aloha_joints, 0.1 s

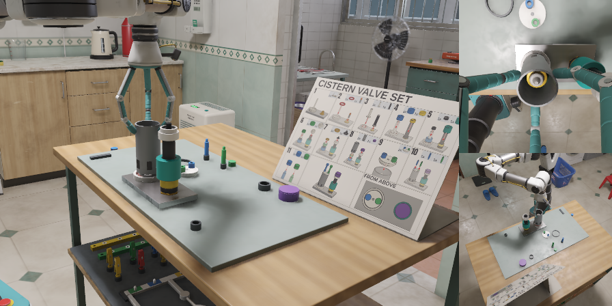R joints 75 101 -72 122 -88 90 -22, 310 -432 957, -1 -1 -100, -72 -69 2, 54, tips 0 -31 199, 30 18 200, -29 17 199. Torso joints 347. Base. Camera -410 -1216 1240, 76 57 -31, 61 -80 3
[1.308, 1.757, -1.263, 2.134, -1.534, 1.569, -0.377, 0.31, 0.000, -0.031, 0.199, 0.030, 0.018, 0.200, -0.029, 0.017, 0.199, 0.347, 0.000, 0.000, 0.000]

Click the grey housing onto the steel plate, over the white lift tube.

[1.298, 1.758, -1.275, 2.134, -1.544, 1.549, -0.378, 0.22, 0.000, -0.015, 0.195, 0.009, 0.003, 0.194, -0.010, 0.004, 0.194, 0.347, 0.000, 0.000, 0.000]
